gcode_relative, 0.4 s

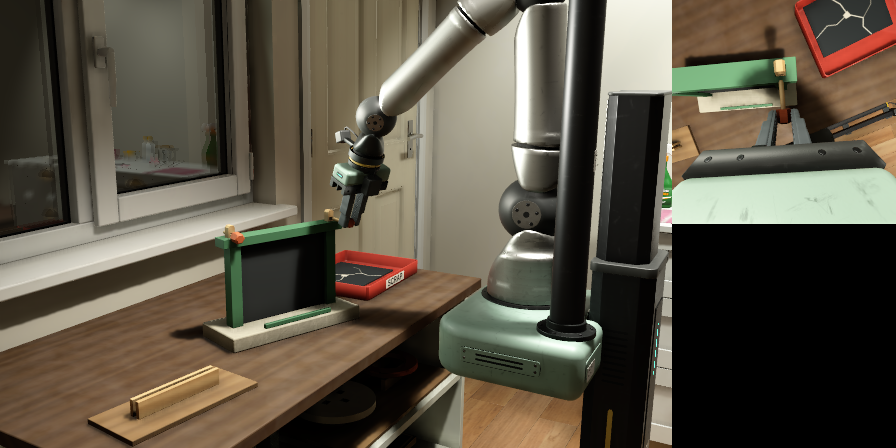R 400 29 221, 33 -11 -94, -33 -94 0, 19. Camera -326 1251 515, 52 -83 -21, -85 -53 0

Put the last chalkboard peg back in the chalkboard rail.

G91 G1 X16.1 Y-5.7 Z-1.7 A0.0 B0.0 C0.0 S0.0
